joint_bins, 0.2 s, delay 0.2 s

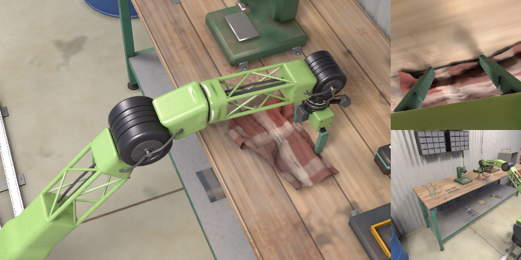R joints 0 40 53 0 86 -3, 1006 -3 898, 1 0 -100, 4 -100 0, 103. Torso joints 248. Base. Camera 388 -776 2168, 21 56 -80, 94 -35 0

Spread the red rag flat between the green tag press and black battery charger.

128 116 151 128 116 129 255 128 128 128 128
